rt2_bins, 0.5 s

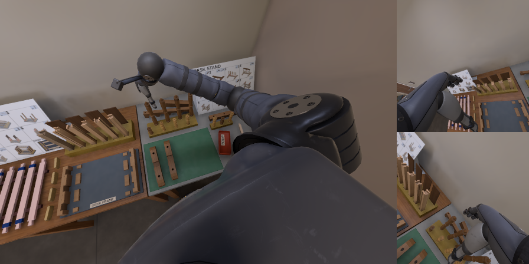R 555 -153 338, -2 5 -100, 100 -5 -2, 96, tips 15 -12 123, 21 106 124, 4 106 125, -13 107 122, -28 104 102. L 562 218 616, 0 0 -100, -100 0 0, 96, tips 15 12 123, 21 -106 124, 4 -106 125, -13 -107 122, -28 -104 102. Base. Head -41 62. Camera 100 -42 801, 36 -31 -88, -65 -76 0

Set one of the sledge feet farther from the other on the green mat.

0 129 147 134 119 125 139 0 128 128 128 128 128 128 128 128 128 128 128 128 128 128 128 128 128 128 128 128 128 0 128 128 128 128 128 128 128 128 128 128 128 128 128 128 128 128 128 128 128 128
